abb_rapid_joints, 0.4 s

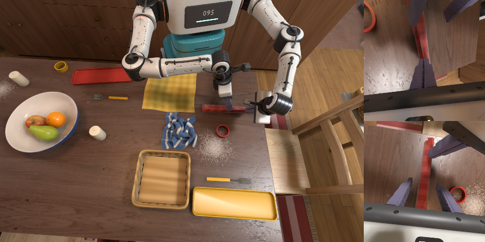R joints 86 21 -80 98 86 -77 4, 462 42 82, 11 35 -93, 95 -30 0, 66. L joints 90 8 -96 45 103 -110 -70, 509 136 43, -41 12 -91, -87 27 42, 2. Torso joints 230. Base. Camera 815 -285 754, -41 12 -90, 24 97 2
T_ROB_R: MoveAbsJ [86.0,21.1,-80.1,98.5,85.8,-77.1,4.2], vmax, fine, tool0;
T_ROB_R: g_MoveTo 65.6;
T_ROB_L: MoveAbsJ [90.4,8.2,-95.6,44.6,102.9,-109.9,-69.5], vmax, fine, tool0;
T_ROB_L: g_MoveTo 2.0;
Set_torso [229.8];
Set_base [0.0,0.0,0.0];

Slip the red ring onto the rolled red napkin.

T_ROB_R: MoveAbsJ [85.5,20.2,-80.5,97.4,85.2,-76.6,4.0], vmax, fine, tool0;
T_ROB_R: g_MoveTo 60.6;
T_ROB_L: g_MoveTo 3.2;
